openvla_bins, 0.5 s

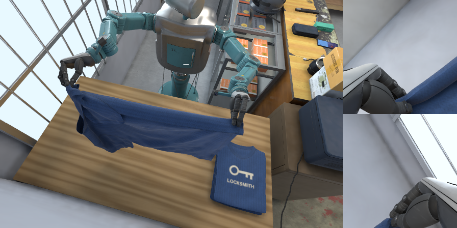R -365 -107 630, -3 95 -31, -98 -9 -18, 0, tips 11 39 125, 21 46 124, 1 51 125. L 210 27 581, -24 92 -30, 1 32 95, 2, tips 17 -35 125, 22 -52 126, 7 -51 126. Base. Camera 1045, 4 -49 -87

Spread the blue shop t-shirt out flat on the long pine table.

127 131 126 126 128 129 0 128 128 128 128 128 128 128 128 128 127 131 126 126 127 129 0 128 128 128 128 128 128 128 128 128 128 128 128
